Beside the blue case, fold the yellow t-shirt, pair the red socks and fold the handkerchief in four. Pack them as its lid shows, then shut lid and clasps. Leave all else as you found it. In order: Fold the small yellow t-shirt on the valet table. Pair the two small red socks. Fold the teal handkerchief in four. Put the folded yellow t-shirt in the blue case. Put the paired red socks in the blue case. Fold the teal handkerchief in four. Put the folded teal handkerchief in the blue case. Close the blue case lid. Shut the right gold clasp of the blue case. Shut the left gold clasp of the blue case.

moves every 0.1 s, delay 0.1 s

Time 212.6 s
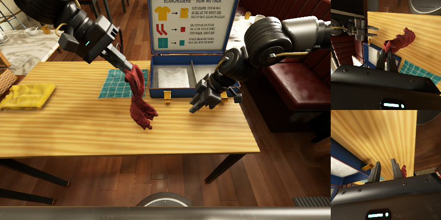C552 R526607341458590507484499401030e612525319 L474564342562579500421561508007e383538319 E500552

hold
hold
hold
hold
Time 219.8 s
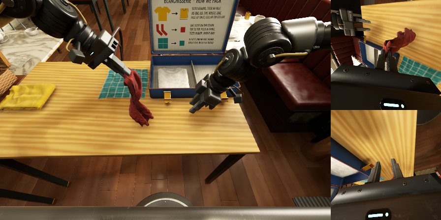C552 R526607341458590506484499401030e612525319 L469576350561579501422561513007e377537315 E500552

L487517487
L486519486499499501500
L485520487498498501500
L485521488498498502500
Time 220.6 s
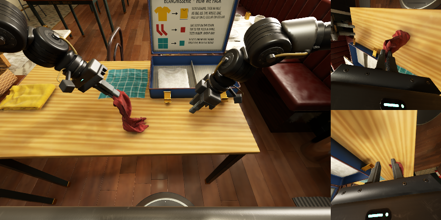C552 R526607341458590506484499401030e612525319 L457592341559581501419558507007e366547307 E500552

L480522496498497501500
L479523497497497501500
L479523498497496501500
L479522500497496501500
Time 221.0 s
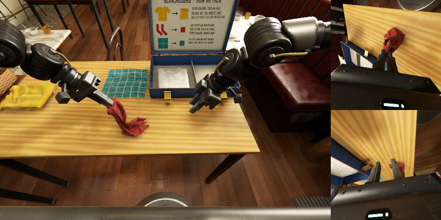C552 R526607341458590506484499401030e612525319 L449601339558581501419558502007e361551301 E500552

L478522501498496501500
L478522503498496500500
L477522505497496501500
L475523506497496501500
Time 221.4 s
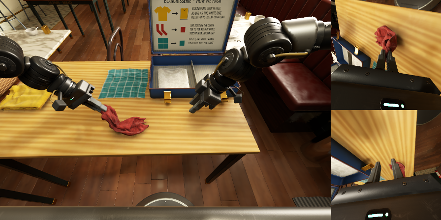C552 R526607341458590506484499401030e612525319 L440611340557582501418557495007e357555295 E500552

L474523507497496501500
L473523508497496501500
L474522508497496502500
L477519507498496502500
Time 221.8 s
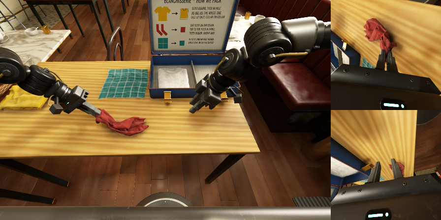C552 R526607341458590507484499401030e612525319 L430620343556583500418556488007e355558292 E500552

L479517506499497502500
L482514505499498502500
L484513505499498502500
L486512505499498502500
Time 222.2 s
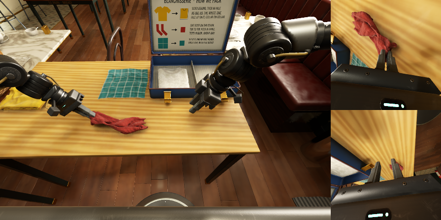C552 R526607341458590507484499401030e612525319 L421627345554584501417554484006e354560291 E500552

L487512505
L488510504499499502500
L488509503499498502500
L490507503500499502500
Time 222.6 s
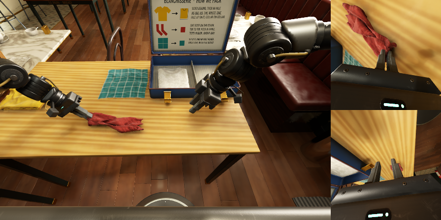C552 R526607341458590506484499401030e612525319 L415632347552585500416552482006e355561291 E500552

L492506502500499502500
L495503502
hold
L500500500
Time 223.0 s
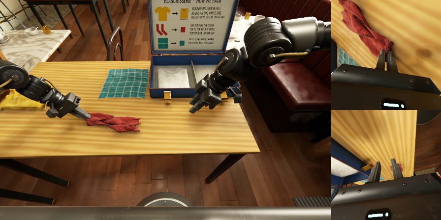C552 R526607341458590506484499401030e612525319 L412635349550586501415550480006e355562292 E500552

hold
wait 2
R483504500500499498505
R466508500500497497509
R456511500500496496500e450498522
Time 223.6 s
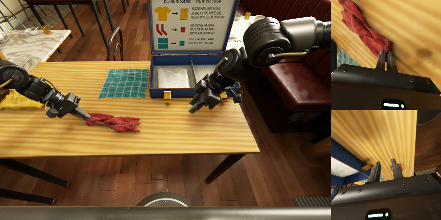C552 R524607341458591506484499401030e609525320 L411635349550587501415549480006e355562292 E500552

R456510501500497496513e449497518 Le500496501
R457509500500497496500
R459509500500497496504
R459510500500497496500
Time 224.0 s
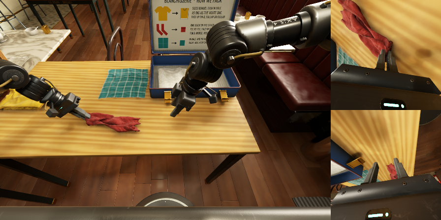C552 R506612341464593504489500401043e589524328 L412635349550586501415549480006e355560292 E500552

R457511500500497496504
R457510500501496497500e449503504
R458509500501496497504
R459509501500497496500
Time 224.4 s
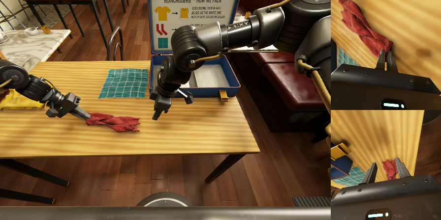C552 R488616341469595502494500400051e567527332 L412635348550586501415549480006e355560291 E500552

R459510500500497496505
R457510500500497496500
R460509500500497497500
R475506500500498498500
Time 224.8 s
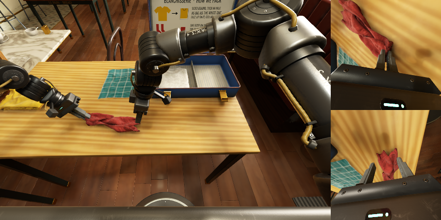C552 R471620341474597500499500400060e545530331 L412635349550586501415549480006e355560292 E500552

R491502500
hold
hold
hold
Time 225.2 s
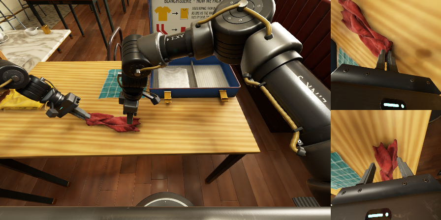C552 R464622341476597500501500400060e537531329 L412635349550586501415549480006e355560292 E500552

hold
R510496500500500501500e511494502 L501496500501500501500
R520492500500500502500e525491505 L503491500501501502500
R525490501500501503500e531491506 L504488500502501502500
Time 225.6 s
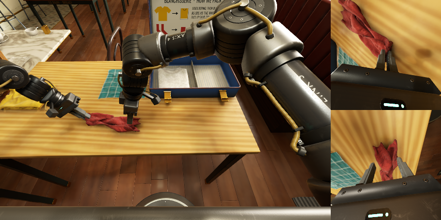C552 R465621341476597500501500400060e539530329 L412635348550587501415549480006e355560291 E500552

R524490500500501503500 L505488500502501502500
R523491500500500503500 L505488499502502502500
R522491500500500503500 L505487499501503502500
R523491501500501504500 L506487499501503502500
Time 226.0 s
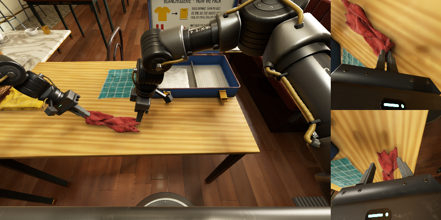C552 R475617342472596500500500400060e551528331 L413630348547588503413547484006e355558292 E500552

R523491500500501504500 L508486499501503502500
R522492500500500504500 L508486499501504502500
R521492500500500504500 L507486499501504502500
R522492500500501504500 L507485499501504502500
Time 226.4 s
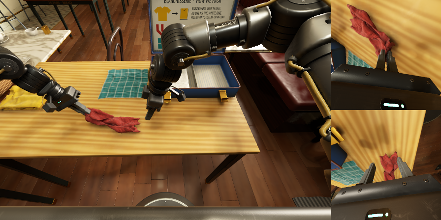C552 R484614342466594501499501400060e565526332 L416624348545589502411545489006e355556293 E500552

R522493500499501504500e530495496 L509484499501504501500
R522493500500500504500e530497496 L510484499501505501500e503488505
R522493500500500504500e531500495 L510484499502505502500e504483507
R521494500500501505500e532502495 L510484499501506502500e505481506
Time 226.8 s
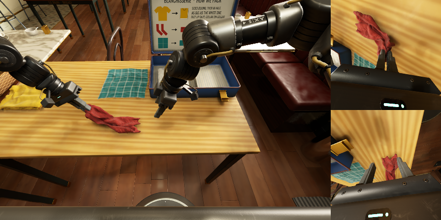C552 R493611342461592501498501400060e578525331 L419618348543590501410543495006e357552295 E500552

R521495500500501505500 L510483498501506501500e506480506
R522494500500501505500 L511482498501507501500e507480507
R523494500500500506504 L513481498500509502500e509477510
R523494500500500507500 L515480499500510502500e512476512
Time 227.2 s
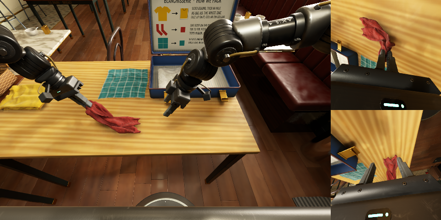C552 R502608342455589502497501400060e591526328 L424611347541591499409541504006e359544298 E500552

R524494501500501507507 L516478500500512501500e515475513
R523494501500501507500 L517477499500513501500e515474512
R523495500500500507504 L517478499500513502500e517472512
R522495500500500507500 L517478499500514502500e520470512
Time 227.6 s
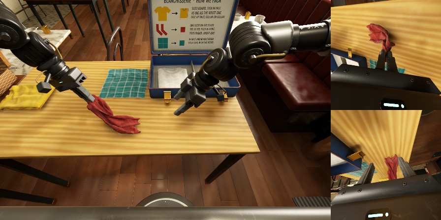C552 R512606342446584503496501400067e607529323 L430602347539592492410539519006e365533303 E500552

R522495500500501507503 L518477499500515502500e522469511
R520495500500501507500 L518477499500516501500e523473511
R519495500500501507504 L517478498500516501500e524474510
R516495500500501507500 L517479498501516502500e524475509
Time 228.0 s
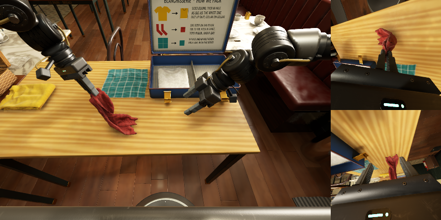C552 R521604342438578503495500400074e620533316 L437593346534593485415537537006e374521308 E500552

R515497500500500507503 L516481498501516502500e525475508
R513497500501500506500 L516482497501516502500e526476507
R511498501501501506500 L515483497501516502500e526475504
R508497500500501505500 L514484497501516502500e525478503
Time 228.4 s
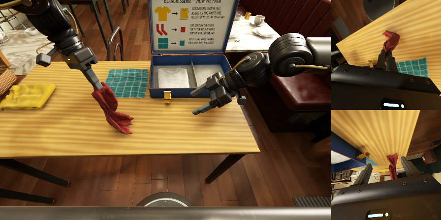C552 R527602342431572504494500400081e629537309 L444585345528594479425535556006e384511311 E500552

R507498500500500505505 L513484497501516501500e524481503
R507498500500500505500 L514484497502516501500
R507498500500500505503 L514485497502517501500
R507497500500501505500 L514486497503517502500e526478499
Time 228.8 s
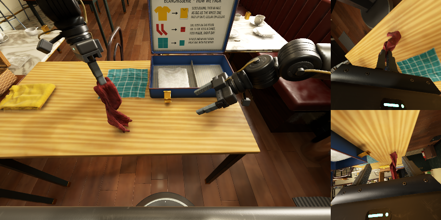C552 R530601342425566505494500400086e634540304 L450578344520595475439532573006e394502312 E500552

R507498500501501505503 L513486497503517501500e527475495
R506498499501500504500 L513486497503518501500e526477494
R505498500500500504500 L513486498503518501500
R504498501500500504500 L513487498504518501500
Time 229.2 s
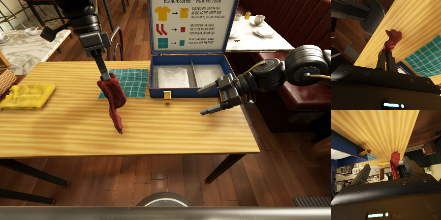C552 R533600342421561506493501400092e638543301 L455572343512596475459528587006e405493311 E500552

R504499500500500504504 L512489498504518501500
R503499499500500503500 L510491498503516501500
R502499500500500502500 L508492499502512500500
R501499500500500502500 L506494499502510500500
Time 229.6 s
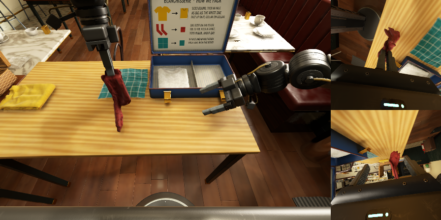C552 R535600342418557506493500400096e640545298 L460567342505597478482522596006e414488309 E500552

R500499500500500502500 L505495499502510500500
R500499500500501502500 L506495499502510501500
R500499500500501502504 L507494499502510501500
R501500499500500502500 L507495499502510500500
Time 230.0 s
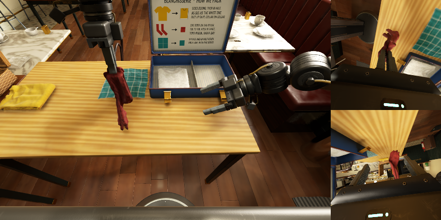C552 R535599342417555506492500400096e641546297 L463565342501598480496520598006e418485308 E500552

L506495499502509500500
R499500500501500501500 L503497500501506500500
R499499500
R500499500500500500500
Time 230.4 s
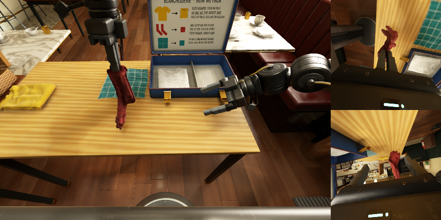C552 R535599342415553507492500400100e641547296 L465563341498598483508517598006e422483306 E500552

hold
hold
hold
hold
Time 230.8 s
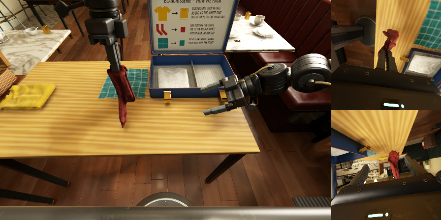C552 R535599342415553507492500400100e641547296 L465563341499598482508518598006e422483306 E500552

hold
hold
hold
hold
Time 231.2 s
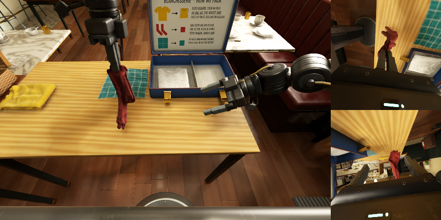C552 R535599342415553507492500400100e641547296 L465563341499598482508518598006e422483306 E500552

hold
hold
hold
hold
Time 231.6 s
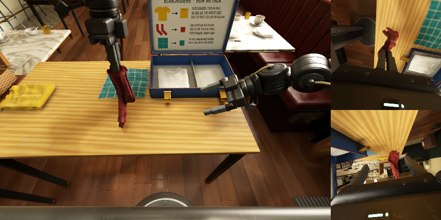C552 R535599342415553507492500400100e641547296 L465563341499598482508518598006e422483306 E500552

hold
hold
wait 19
L502500499
L510500494
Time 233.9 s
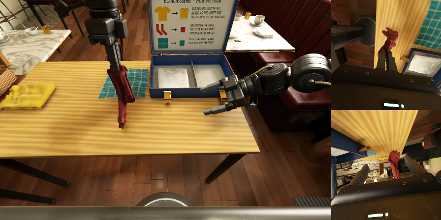C552 R535599342415553507492500400100e641547296 L465563341499598482508518598006e422483306 E500552

L518501489
L522502488
L522502488e510499501
L520503489
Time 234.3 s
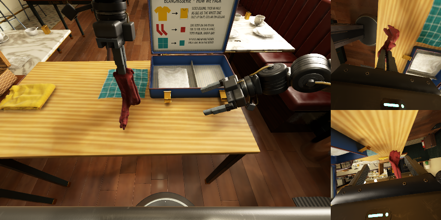C552 R535599342415553507492500400100e641547296 L471564338498598483508517598006e424483307 E500552

L517503490
L513504493
L509504495
L506505497
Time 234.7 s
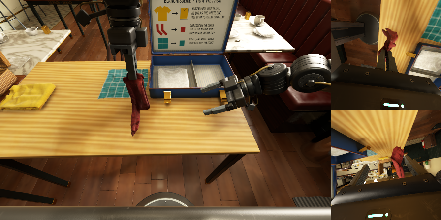C552 R535599342415553507492500400100e641547296 L479565334498598483508518598006e427484308 E500552

L503505498
L500506500
L499507500
L499508501
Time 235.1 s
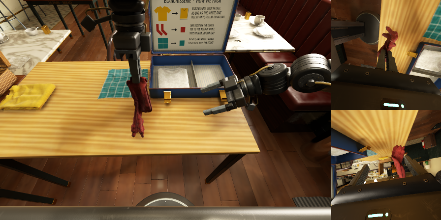C552 R535599342415553507492500400100e641547296 L480567333499598482508518598006e428485309 E500552

L499509501
L499510501
L498510501
L498510502501500500500
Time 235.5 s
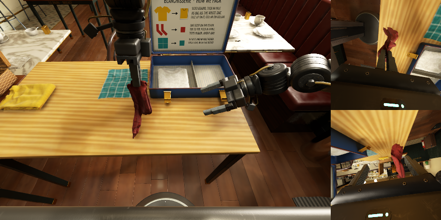C552 R535599342415553507492500400100e641547296 L480571334499598482508518598006e427487311 E500552

L498510502
L497510502
L495510503
L492510504500499500500
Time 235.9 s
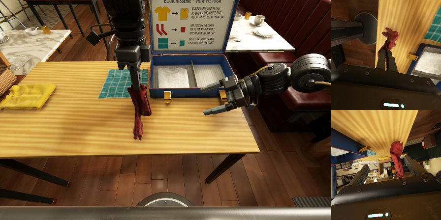C552 R535599342415553507492500400100e641547296 L479575335499599483508517598006e426489313 E500552

L490510506500498500500
L488510507500497500500
L488510507500497500500
L487511507500497500500e492504502
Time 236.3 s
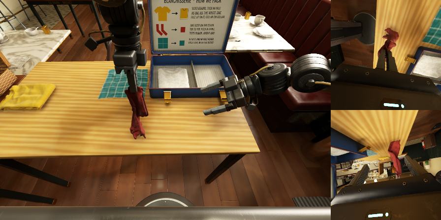C552 R535599342415553507492500400100e641547296 L475580337499599483505517598006e424492315 E500552

L487511507500496500500
L488511507500496500500
L489511507500496500500
L490511507500495500500
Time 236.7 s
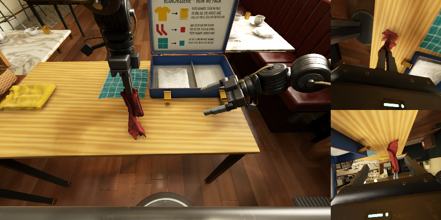C552 R535599342415553507492500400100e641547296 L470584340500598482500518598006e420495317 E500552

L490511506500493500500
L490512506500492500500
L490512506499491500500
L490512506499490500500
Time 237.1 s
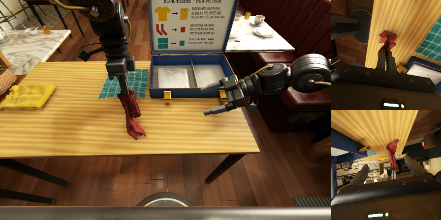C552 R535599342415553507492500400100e641547296 L466589343502598482491518598006e416499318 E500552

L490512506499489500500
L490512506499488500500
L491512506499488499500
L495508504499492500500
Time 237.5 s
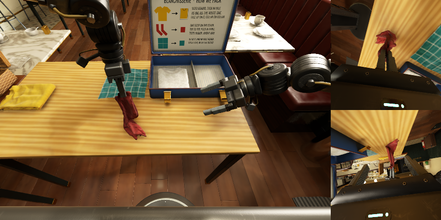C552 R535599342415553507492500400100e641547296 L461595345505598481474520594006e411505321 E500552

L498503501
hold
hold
hold
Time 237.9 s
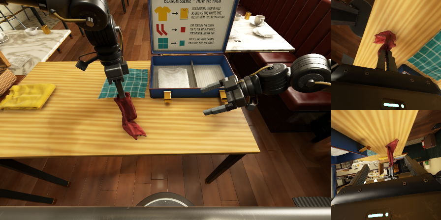C552 R535599342415553507492500400100e641547296 L461596346506598480469520593006e410506321 E500552

hold
hold
L496503502500494499500
L492506504499489499500
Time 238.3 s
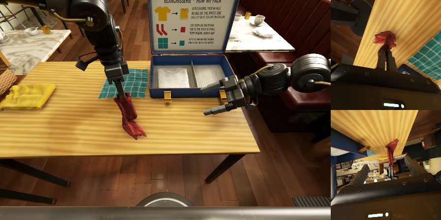C552 R535599342415553507492500400100e642547296 L461596346506598480469520593006e411506321 E500552

L489508506499486499500
L488508506499486500500
L489508505500487500500
L490507505500487499500e487507498
